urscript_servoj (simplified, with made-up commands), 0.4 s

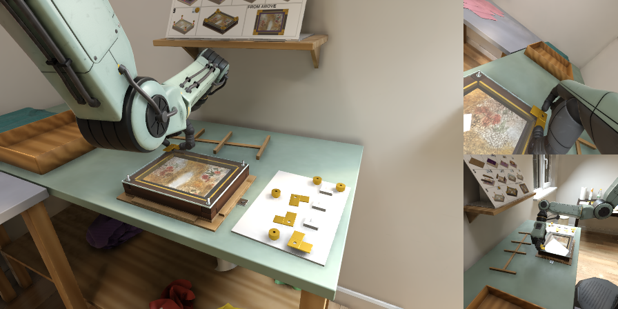R joints -36 20 76 37 -90 -77, 422 407 57, -2 -1 -100, -43 90 0, 22, tips 22 28 129, 22 84 130, 8 54 76, -14 52 67. Torso joints 740. Base. Camera 114 -280 411, 53 71 -46, 79 -61 -3
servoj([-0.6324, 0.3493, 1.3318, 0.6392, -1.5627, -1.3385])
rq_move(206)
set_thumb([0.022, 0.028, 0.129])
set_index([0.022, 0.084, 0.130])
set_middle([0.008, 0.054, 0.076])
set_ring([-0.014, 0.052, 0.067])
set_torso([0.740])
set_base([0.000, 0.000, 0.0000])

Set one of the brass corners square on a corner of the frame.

servoj([-0.6316, 0.3477, 1.3117, 0.6388, -1.5452, -1.3531])
rq_move(240)
set_thumb([0.023, 0.036, 0.126])
set_index([0.024, 0.076, 0.127])
set_ring([-0.014, 0.051, 0.068])
set_base([0.000, 0.000, -0.0001])
